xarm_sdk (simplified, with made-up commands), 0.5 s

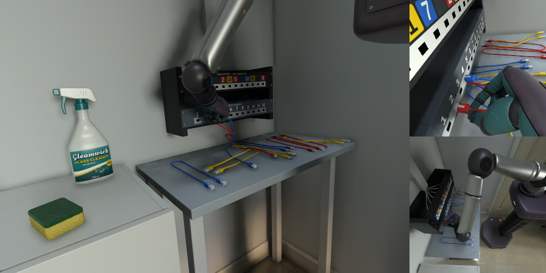R 596 146 931, 70 -9 -71, -13 -99 0, 0, tips 16 40 124, 16 55 125, 7 44 68, -10 40 60, -21 40 54. Base. Camera -43 588 1031, 82 -53 -20, -56 -83 -8
arm.set_servo_cartesian([595.7, 145.9, 931.3, -179.8, -45.0, -7.4])
arm.set_gripper_position(0)
arm.move_thumb(15.5, 39.6, 123.8)
arm.move_index(16.2, 54.9, 125.3)
arm.move_middle(6.5, 43.9, 67.7)
arm.move_ring(-9.8, 40.0, 60.2)
arm.move_little(-21.1, 39.6, 54.0)
base.move(0.0, 0.0, 0.0)

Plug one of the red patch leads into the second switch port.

arm.set_servo_cartesian([619.7, 149.9, 935.9, -179.7, -45.2, -7.4])
arm.move_thumb(18.2, 65.4, 111.1)
arm.move_index(21.9, 27.5, 111.5)
arm.move_middle(6.5, 43.9, 63.8)
arm.move_ring(-9.7, 41.0, 57.2)
arm.move_little(-21.2, 40.8, 51.2)
base.move(-0.5, -0.1, 0.0)
